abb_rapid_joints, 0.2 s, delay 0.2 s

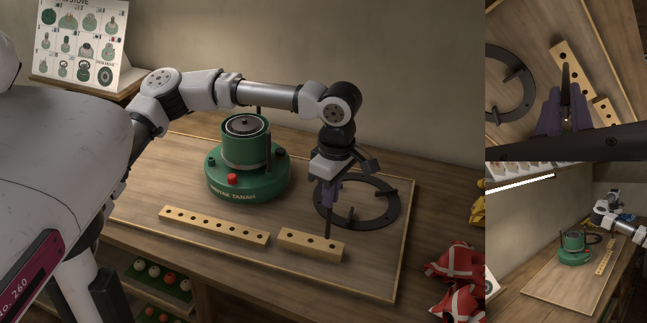R joints 8 107 84 95 73 94 12, 520 -435 179, 0 1 -100, -89 45 0, 11. Torso joints 560. Base. Camera -163 -446 779, 77 22 -60, 23 -97 -5
MoveAbsJ [7.7,106.5,84.1,95.3,73.1,94.4,12.4], vmax, fine, tool0;
g_MoveTo 11.0;
Set_torso [559.8];
Set_base [0.0,0.0,0.0];

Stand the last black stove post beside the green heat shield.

MoveAbsJ [-6.3,106.9,78.2,104.6,70.2,97.4,22.1], vmax, fine, tool0;
g_MoveTo 0.0;
Set_base [-0.1,0.1,0.0];
